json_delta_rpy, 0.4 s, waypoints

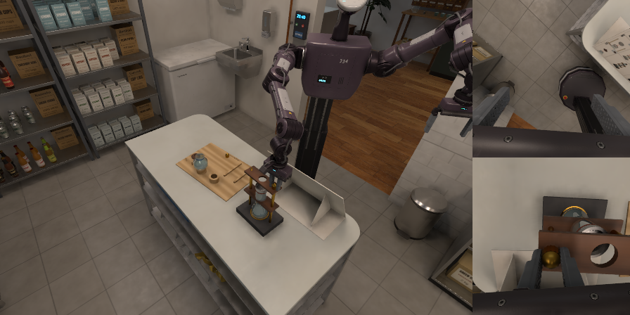R 656 -188 282, 1 -1 -100, -48 -88 0, 23. L 482 395 534, 0 0 -100, 0 -100 0, 110. Base. Camera 1441 -170 1087, -74 -18 -65, -23 97 0

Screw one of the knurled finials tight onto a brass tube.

{"right": {"position": {"x": -0.3, "y": 0.7, "z": -0.6}, "rotation": {"roll": 0.2, "pitch": 0.1, "yaw": -19.0}, "grip": 0.11}, "left": {"position": {"x": -0.3, "y": 0.6, "z": -0.2}}, "base": {"forward": 0.0, "left": -0.1, "turn_left": 0.0}}
